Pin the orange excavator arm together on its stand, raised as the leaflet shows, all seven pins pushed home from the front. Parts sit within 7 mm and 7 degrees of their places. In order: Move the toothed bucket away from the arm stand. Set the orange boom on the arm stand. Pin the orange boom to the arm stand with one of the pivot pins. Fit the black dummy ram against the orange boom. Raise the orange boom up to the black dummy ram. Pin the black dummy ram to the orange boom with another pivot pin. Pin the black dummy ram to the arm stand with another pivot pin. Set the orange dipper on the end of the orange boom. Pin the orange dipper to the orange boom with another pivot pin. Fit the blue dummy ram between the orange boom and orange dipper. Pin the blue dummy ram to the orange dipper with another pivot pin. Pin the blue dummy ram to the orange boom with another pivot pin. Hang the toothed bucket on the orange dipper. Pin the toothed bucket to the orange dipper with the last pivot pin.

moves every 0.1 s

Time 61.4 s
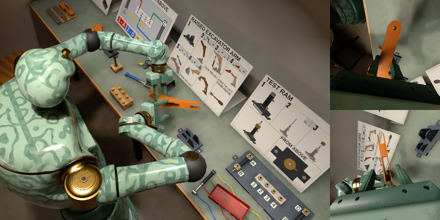C557 R499762426561544566503582443055e518717343 L492780448504582443583529548029e419730490

hold
R504504506501501501500
R509509512503501502495
R512511515502500502500
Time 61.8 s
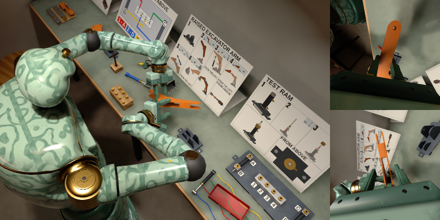C557 R501764429561544567501583444050e517718344 L493780448504582443583529548029e419730490

R513510516501500501494
R513509516
R513509515
R511508512e499497506
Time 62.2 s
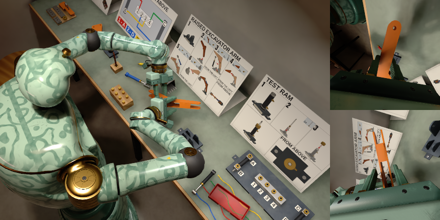C557 R507769437560544567501584445044e517719346 L493780448504582443583529548029e419730490

R508506508e499497505
R503502504
R500500501500500501497
hold
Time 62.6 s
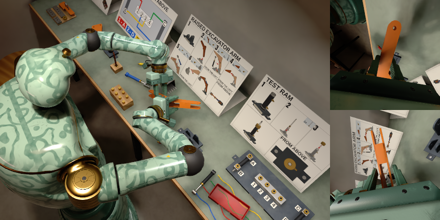C557 R509771439560544567500584445041e516718348 L493780448504582443583529548029e419730490

R500499499500500500460
R500499499500500500460
R500499500500500500490
R499499500500500500490
R499499499501500500490
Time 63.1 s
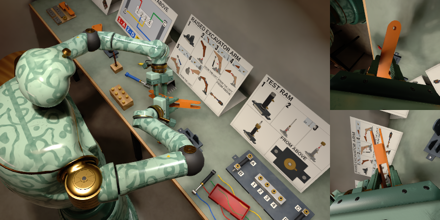C557 R509770439560544567500583445026e516718348 L493780448504582443583530548029e419730490

hold
R500499500500500500500
hold
hold
hold
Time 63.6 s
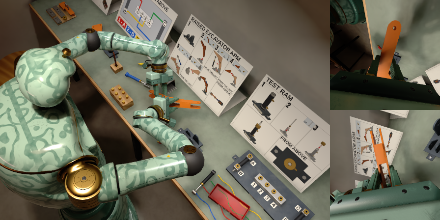C557 R509770439560544567500583445026e516718348 L493780448504582443583530548029e419730490

hold
R499500499
hold
hold
R499499499
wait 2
L500500500500500500524
